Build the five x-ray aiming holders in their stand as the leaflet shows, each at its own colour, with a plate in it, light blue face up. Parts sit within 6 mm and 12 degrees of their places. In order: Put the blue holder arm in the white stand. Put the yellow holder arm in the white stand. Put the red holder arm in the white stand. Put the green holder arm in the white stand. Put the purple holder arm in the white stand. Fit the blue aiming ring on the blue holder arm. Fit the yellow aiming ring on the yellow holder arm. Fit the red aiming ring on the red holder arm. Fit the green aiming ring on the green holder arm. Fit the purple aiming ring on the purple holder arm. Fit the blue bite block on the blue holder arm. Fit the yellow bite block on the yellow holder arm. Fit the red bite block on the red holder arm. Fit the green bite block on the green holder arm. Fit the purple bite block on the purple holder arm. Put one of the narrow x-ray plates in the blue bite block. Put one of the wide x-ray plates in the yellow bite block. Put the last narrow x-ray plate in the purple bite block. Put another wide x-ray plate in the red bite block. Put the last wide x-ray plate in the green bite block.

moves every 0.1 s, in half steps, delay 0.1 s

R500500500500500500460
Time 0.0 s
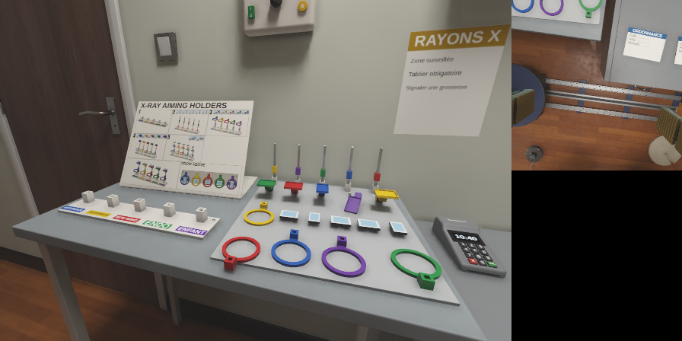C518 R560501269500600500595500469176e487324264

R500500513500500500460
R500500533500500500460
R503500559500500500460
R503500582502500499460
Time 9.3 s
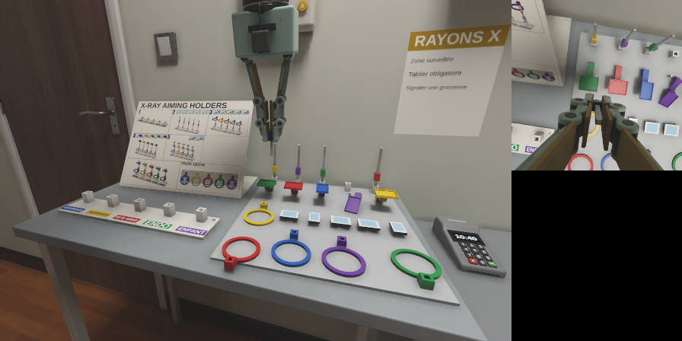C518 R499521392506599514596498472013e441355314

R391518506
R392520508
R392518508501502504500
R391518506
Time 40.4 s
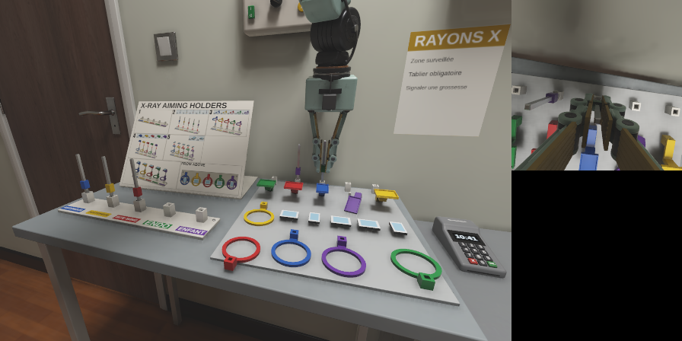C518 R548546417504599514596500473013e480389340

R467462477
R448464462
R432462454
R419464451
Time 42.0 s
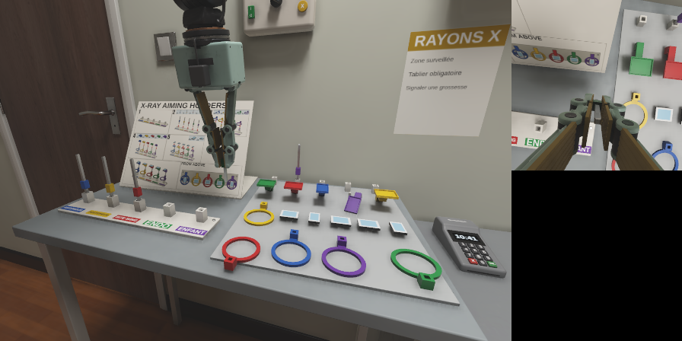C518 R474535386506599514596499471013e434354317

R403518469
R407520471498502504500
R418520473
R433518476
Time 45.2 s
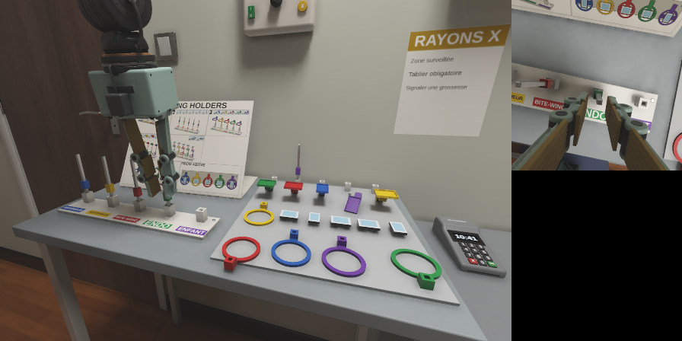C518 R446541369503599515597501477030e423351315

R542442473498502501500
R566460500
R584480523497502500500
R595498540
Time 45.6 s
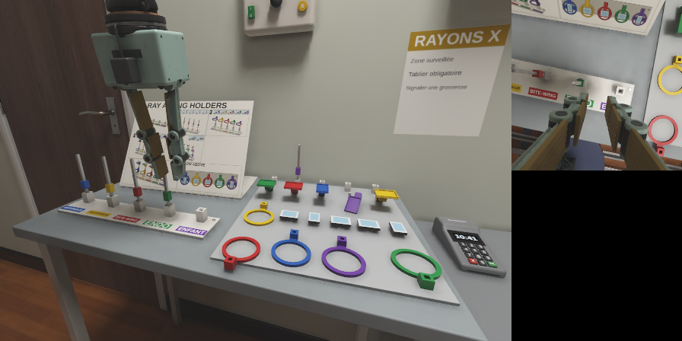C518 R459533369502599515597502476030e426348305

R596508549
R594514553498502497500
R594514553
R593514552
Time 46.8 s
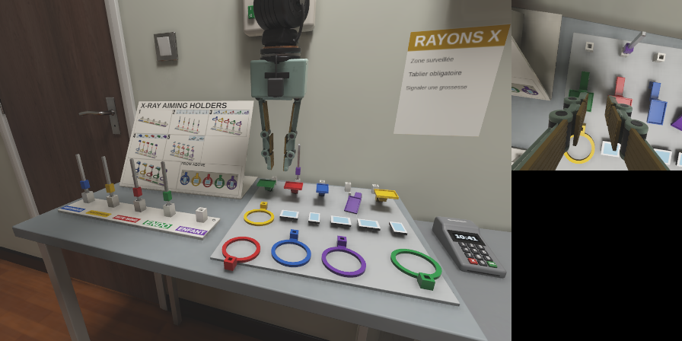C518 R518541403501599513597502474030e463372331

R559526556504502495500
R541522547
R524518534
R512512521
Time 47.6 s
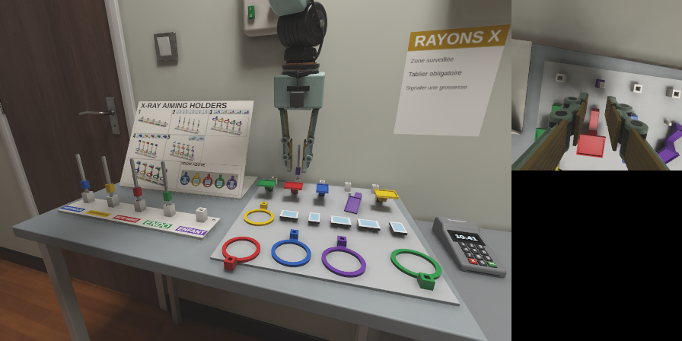C518 R529547414504599514596500473030e469381339

R508518527
R510524533
R508518529
R506516524
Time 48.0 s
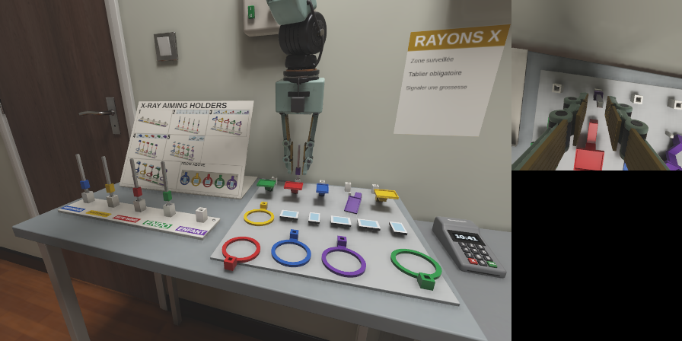C518 R530551420503599513596500473030e472386344

R505510514
R502502506
hold
hold
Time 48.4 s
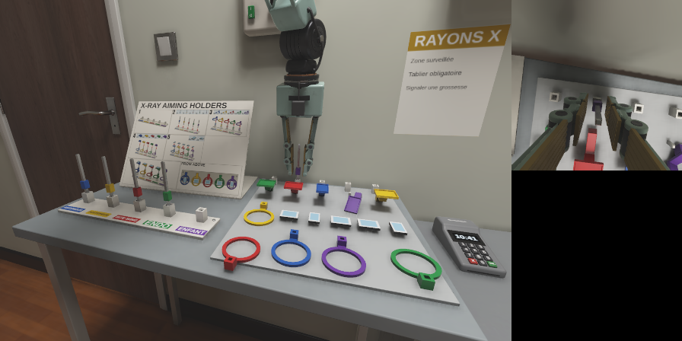C518 R531552422504599514596500473030e472387345

R502500499500500500470
hold
hold
hold
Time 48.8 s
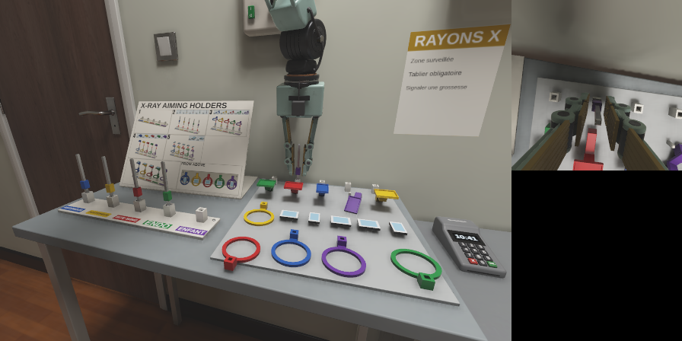C518 R531552422504599514596500473013e472387345

hold
hold
hold
hold
R500482500
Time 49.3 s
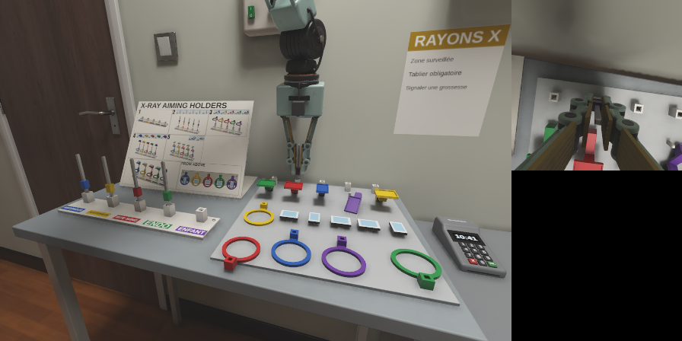C518 R531552422504599514596500473013e472387345

R500466500
R499458498
R496464498
R482468486
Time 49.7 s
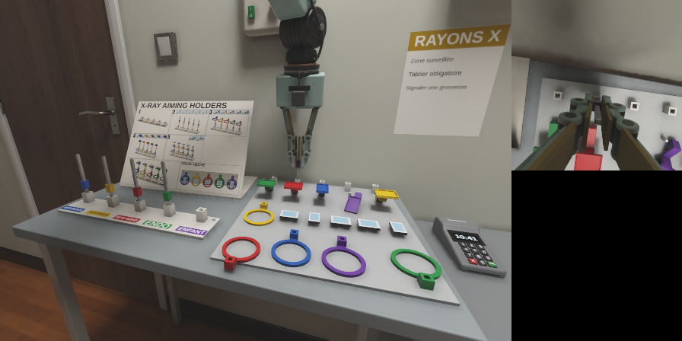C518 R530543421504599514596500473013e470383342

R466470473
R448470456
R433474443498502501500
R424476438
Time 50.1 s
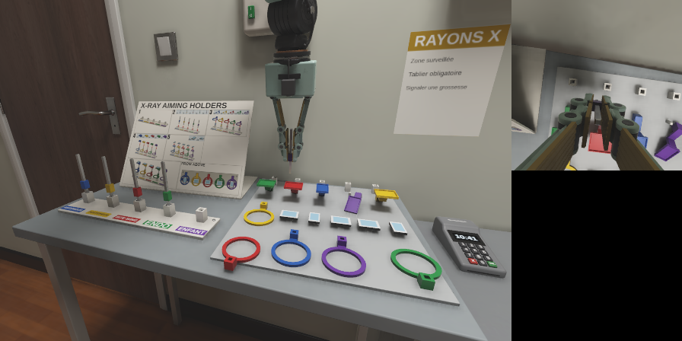C518 R520538413505599515596499472013e461373334

R421480437
R421486434
R421492434495502504500
R421498434
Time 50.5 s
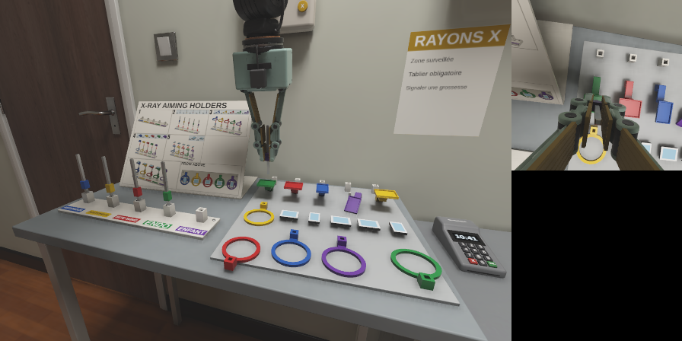C518 R502535399505599515596499471013e450363325

R421502434
R421508434498500504500
R421512434498502504500
R423518436
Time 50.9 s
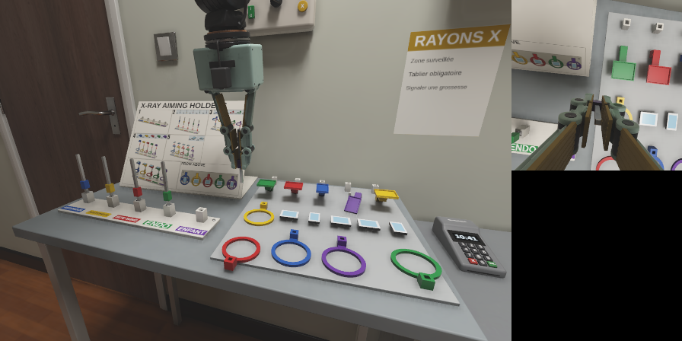C518 R483537383506599515595499470013e441356317

R424520438
R436520446
R447518455
R464514470
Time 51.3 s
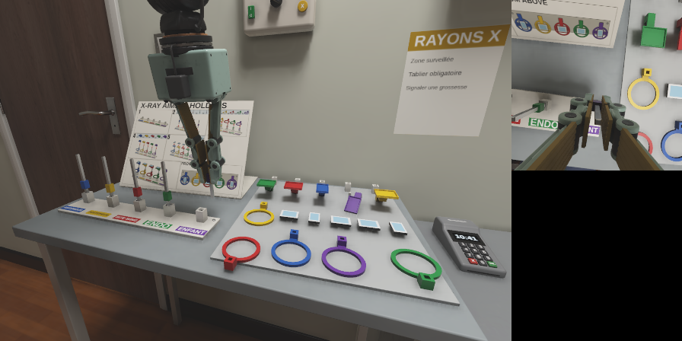C518 R470541372505599515595499470013e435353314

R477510483497502502500
R488506491
hold
hold
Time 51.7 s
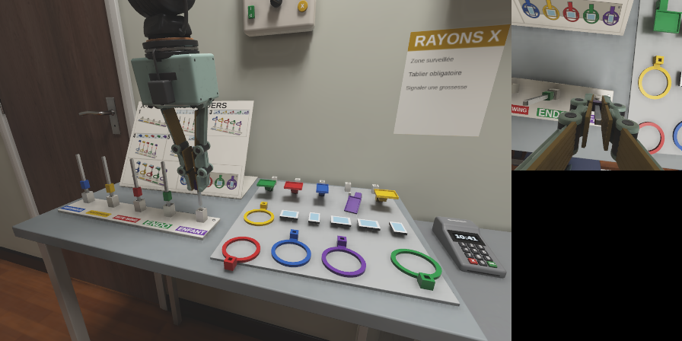C518 R467542370505599514595500469013e434353314

hold
R503508500
R503516500
R501520502500498500500
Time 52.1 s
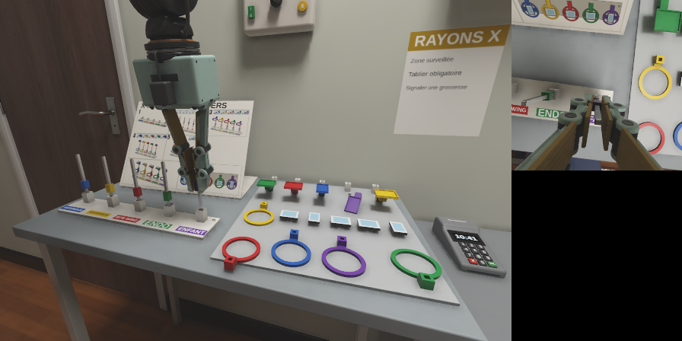C518 R467544370504599513595500469013e435354316

R500518500500496500500
R500524500500490500500
R502530499500488500500
R500526500500492500500
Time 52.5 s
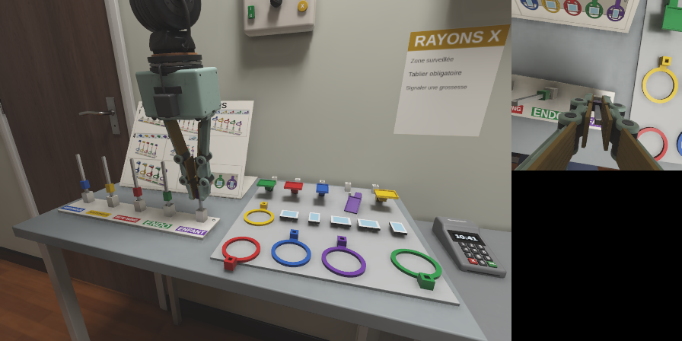C518 R467549370503599514597500475013e439357320

R500516500500496500500
R500508500
hold
hold
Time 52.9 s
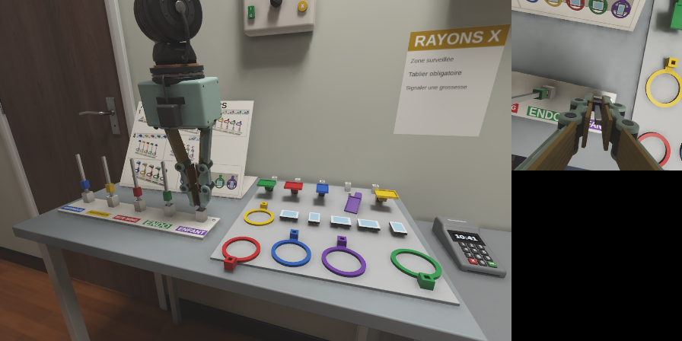C518 R467552370503599514597500477013e440358322

R500500500500500500517
hold
hold
hold
R499498498
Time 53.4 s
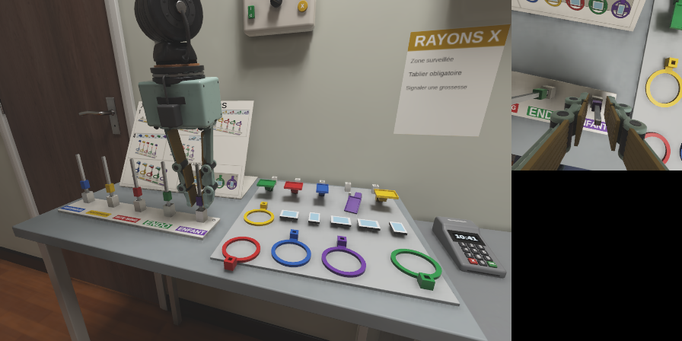C518 R467552370503599514597500477030e440358322

R496488485
R495476468
R501462446498500501500
R513456432494502502503
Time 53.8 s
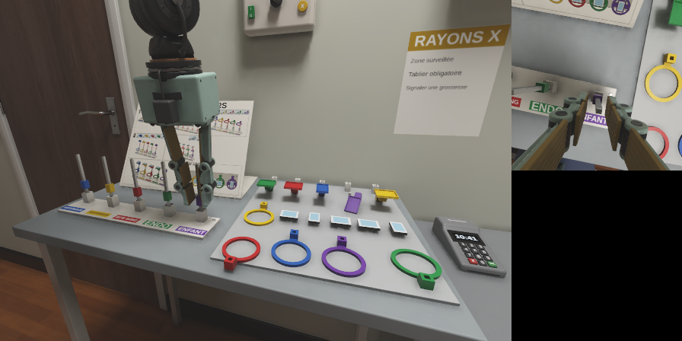C518 R467548365503599514597500477030e438354314

R539462427491502502500
R568478437491502502500
R590496453490502503500
R599508468488502501500
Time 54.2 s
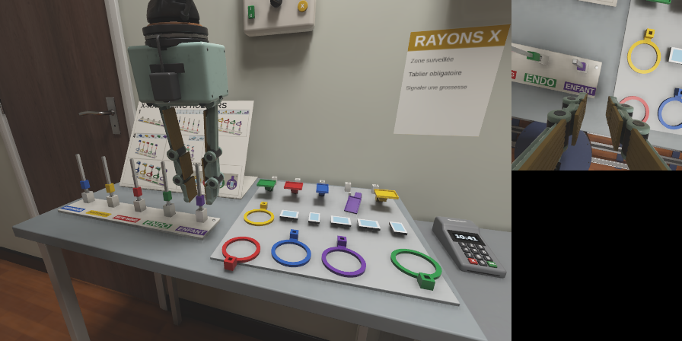C518 R477541351501599511597501476033e442351303

R605518482489502499500
R604524487490502497500
R603528496490502497500
R599530504492502496500
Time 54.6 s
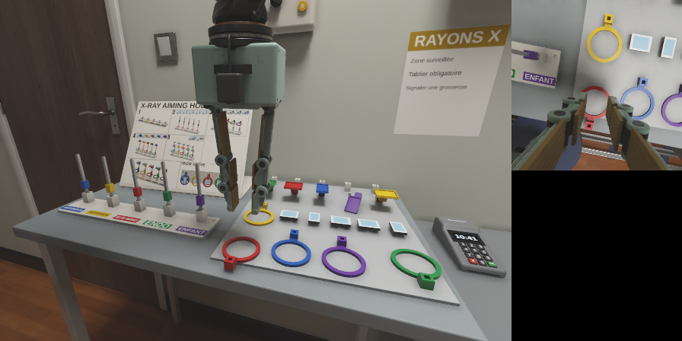C518 R499544347499600505597503475033e458358306

R585530515492502496500
R566530523
R542526525
R522518521498500494500
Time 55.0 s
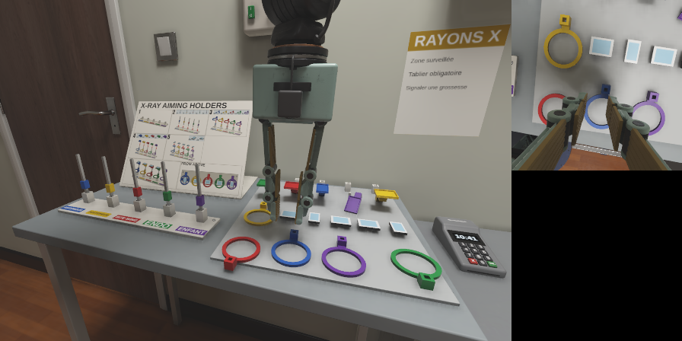C518 R516551350498600501597502474033e469366312

R508508514
hold
hold
R500502500
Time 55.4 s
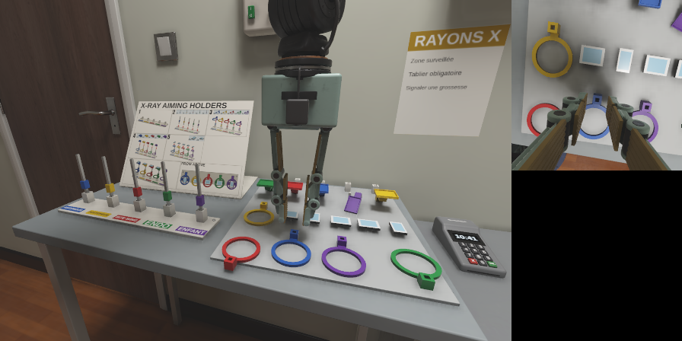C518 R518552352500600500597500474033e469367314

hold
hold
R501514502500502500500
R503528500
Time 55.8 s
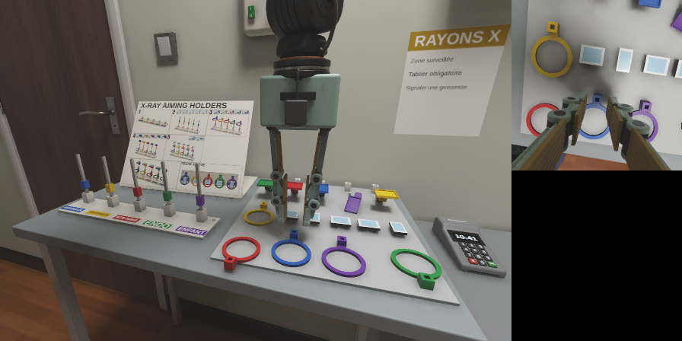C518 R518553352500600500596500474033e470368315

R503534500
R499530498
R500522500
R500514500
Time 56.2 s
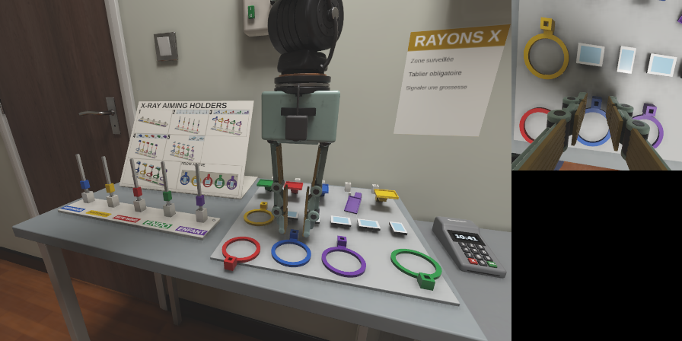C518 R518560352500600500596500473033e474372318

R500506500
hold
R500500500
R500500500500500500467
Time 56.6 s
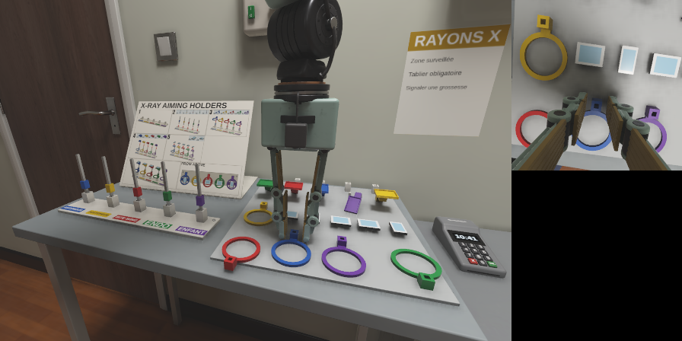C518 R518561352500600500596500473033e475372318

R500500500
hold
hold
hold
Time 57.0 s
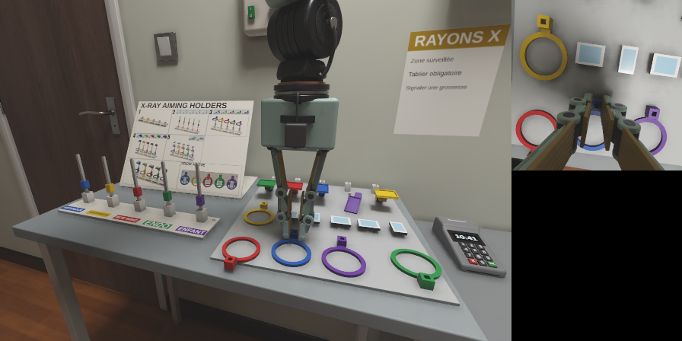C518 R518561352500600500596500473015e475372318

hold
hold
hold
R497486500
R490472500
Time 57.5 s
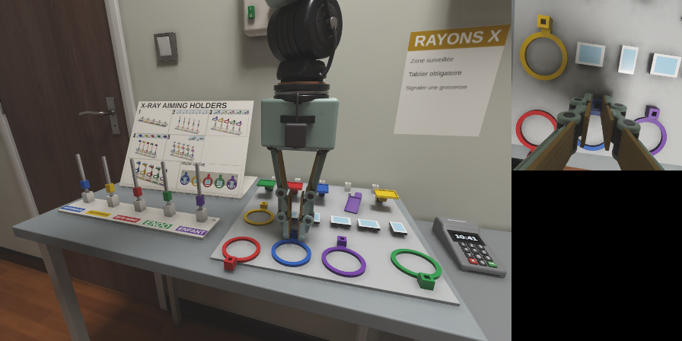C518 R518560352500600500596500473015e474371318

R467466500
R443466501
R421460503
R408456506
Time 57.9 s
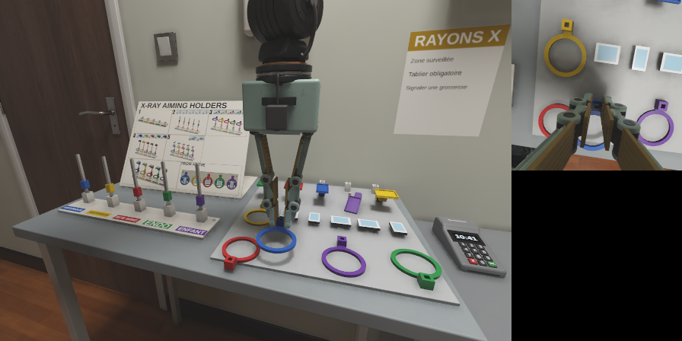C518 R506551353501600500596499473015e462364315

R403458509
R403460512
R402464518499498506500
R401464519
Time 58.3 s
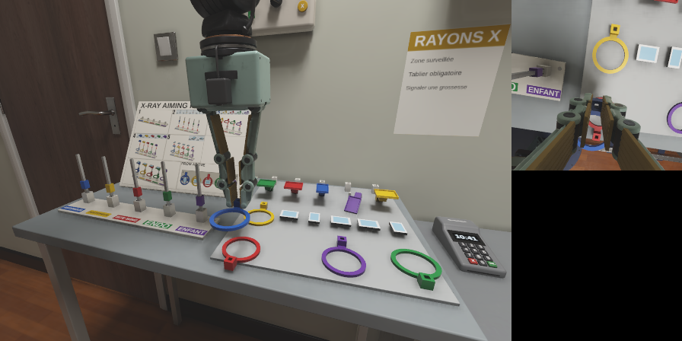C518 R485543356503600500596498474015e445355312

R402468523
R401472526
R402474530
R401474532501498507500
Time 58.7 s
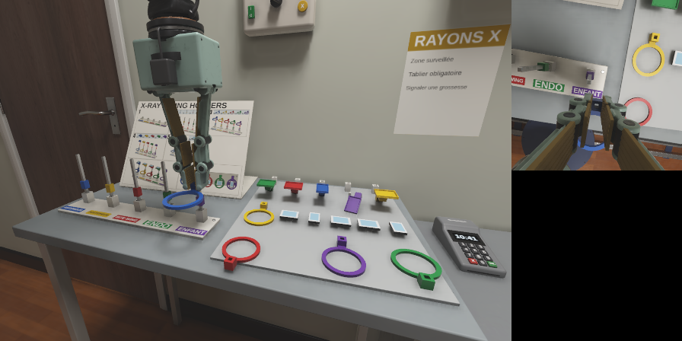C518 R463536361503600500597497474015e429350310

R399476533
R401478532
R401476532
R402476533
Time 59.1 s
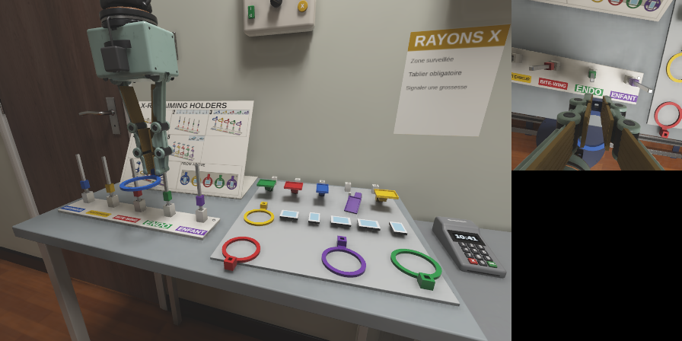C518 R439530369503600500597497475015e416347308

R400476534
R399478533501498507500
R400478534
R401480536
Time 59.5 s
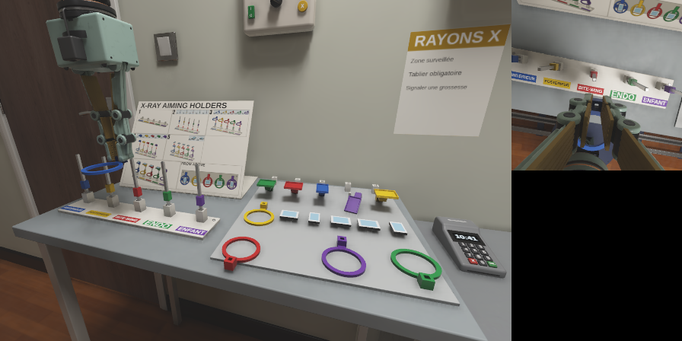C518 R420525376503600500597497475015e405346307

R401484542
R403488545
R405494551502498506500
R409498553
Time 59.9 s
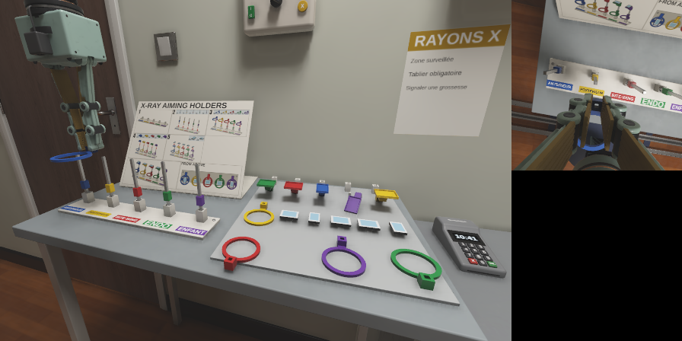C518 R399522385503600500597497476015e396347310

R422506553
R440510549
R460510536
R474508525
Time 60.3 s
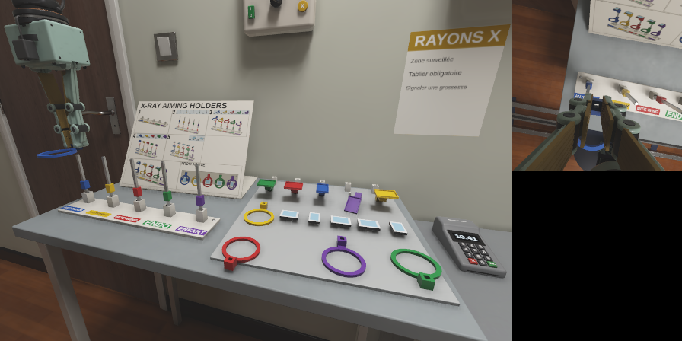C518 R385523395502600499597498476015e391350318

R488504514
hold
R500500500
hold
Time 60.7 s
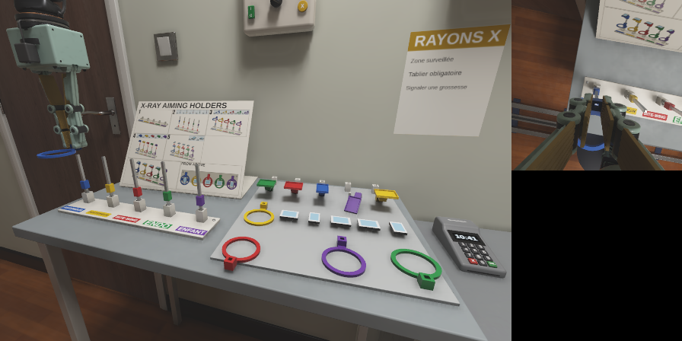C518 R384524397500600501597500476015e391351319

R500502500
R500510500
R500520500498498501500
R498526501
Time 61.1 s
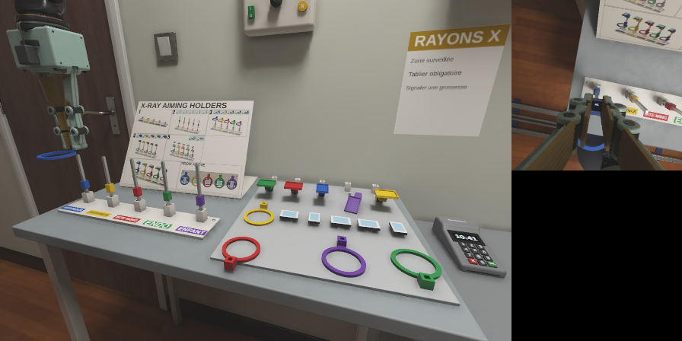C518 R384526397500600500597500477015e390351321

R500528500500500500500
R500542500502500499500
R500558500
R500560500503500500500
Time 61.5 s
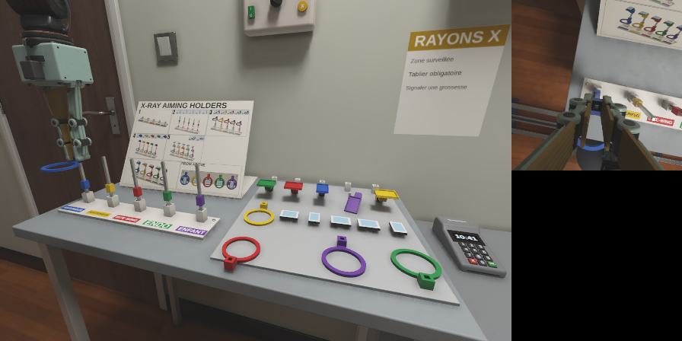C518 R383536397500600500597500477015e390355329

R500550497
R500536497
R500524500502500499500
R500510500
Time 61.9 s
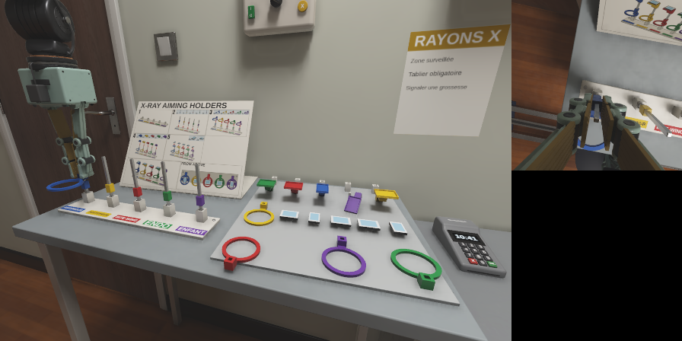C518 R383545397500600501597500477015e389359336

hold
hold
hold
R500502500500500500517
hold
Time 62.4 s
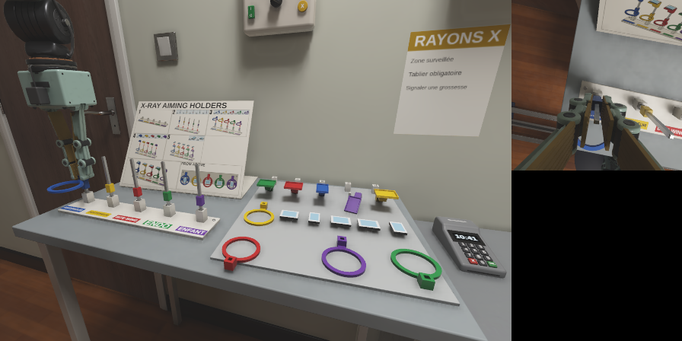C518 R383545397500600501597500477015e389359336

hold
hold
hold
hold
R500488500
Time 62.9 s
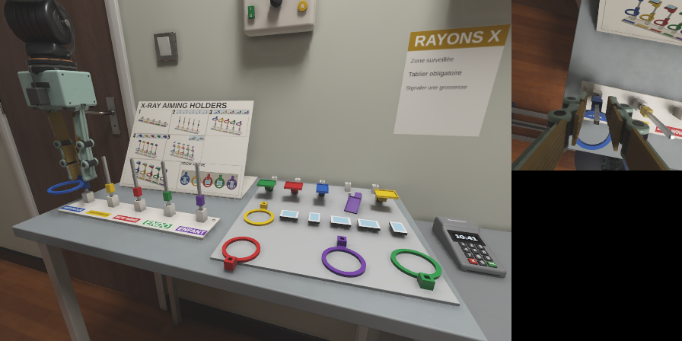C518 R383545397500600501597500477032e389359336

R500470500
R500444500
R500422503
R503414500
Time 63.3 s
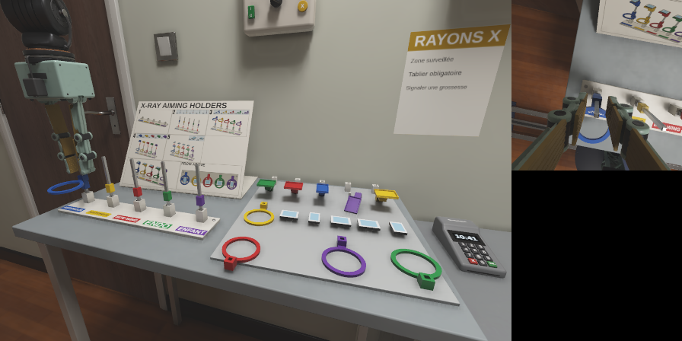C518 R383536397500600502597500477032e390354326

R509424498
R527448499
R555476496
R579500494
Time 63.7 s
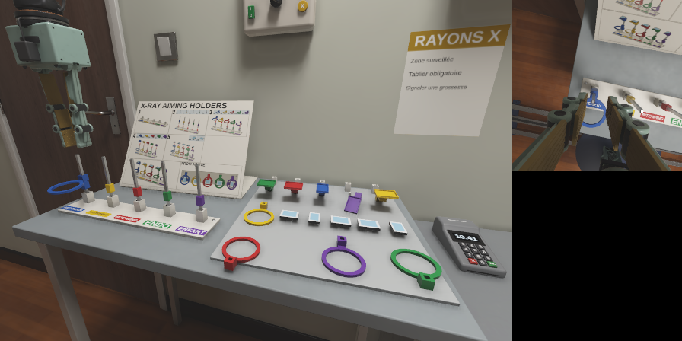C518 R388522397500600502597500477032e393349316

R594512490
R604518490499502498500
R607518491
R605518489
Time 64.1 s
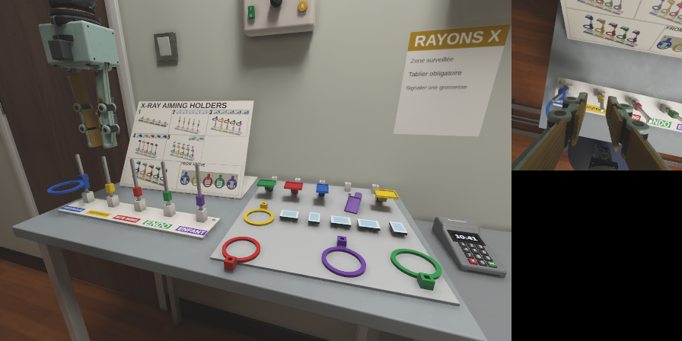C518 R409524395498600501597502476032e404350318

R605518489499502496500
R604518490
R605518492
R607516491
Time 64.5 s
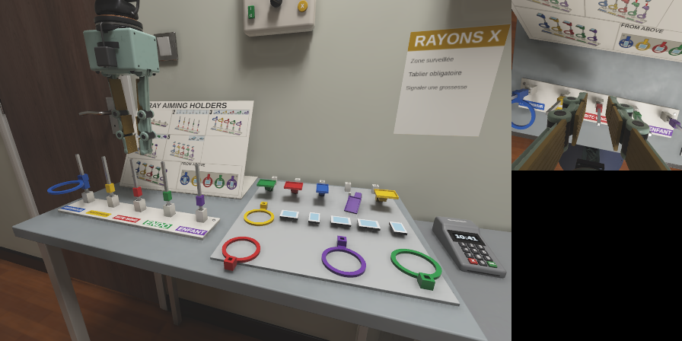C518 R434528392497600501597503476032e415352320

R605518489
R605520489498502494500
R607518491
R607518491
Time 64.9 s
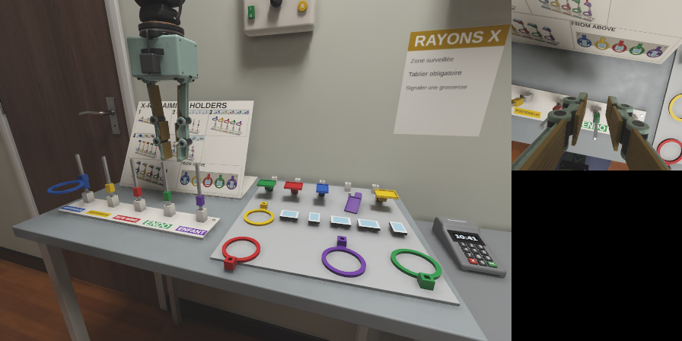C518 R458532390497600501597503475032e428355323

R603522489
R602528492
R603534489
R599540491
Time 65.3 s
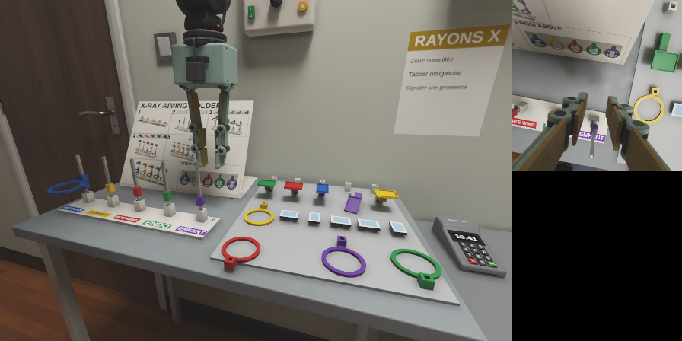C518 R477537388498600501597503475032e442361326

R597546491499502496500
R586550494
R571550493
R552542495
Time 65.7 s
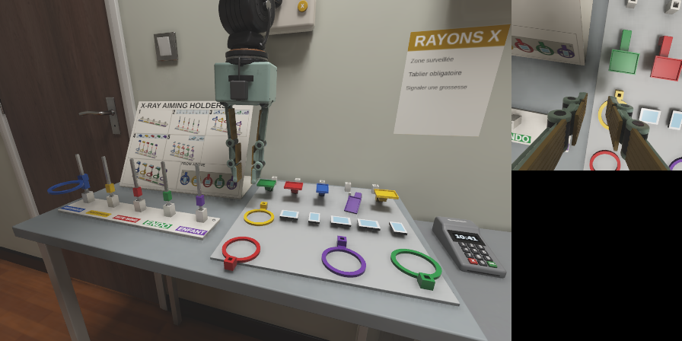C518 R498548386497600500597503474032e456369331

R533532497
R517518499501500494500
hold
hold
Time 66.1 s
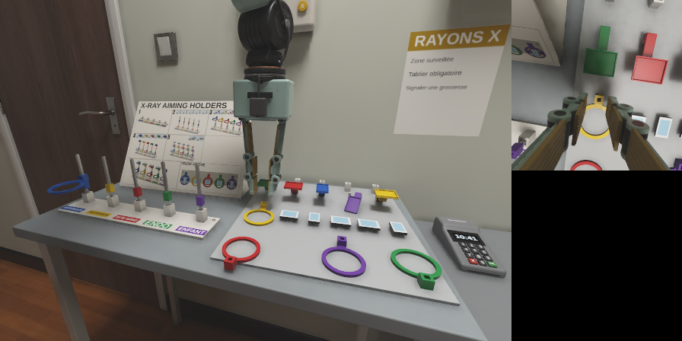C518 R503552385498600500597502474032e460372333

R500500500
hold
R500508500
R502522499
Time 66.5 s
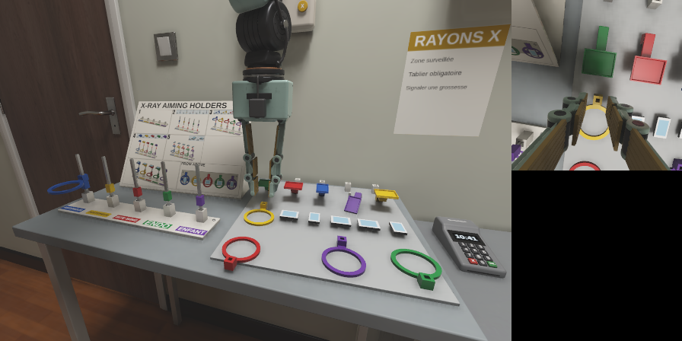C518 R503552385500600500597500474032e460372333

R502532499
R502532499500502500500
R499526498
R500520500
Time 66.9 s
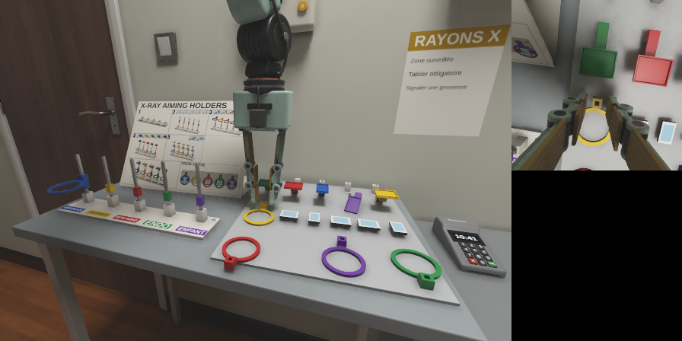C518 R503559385499600500596501473032e463376336

R500510500
hold
hold
R500500500500500500468
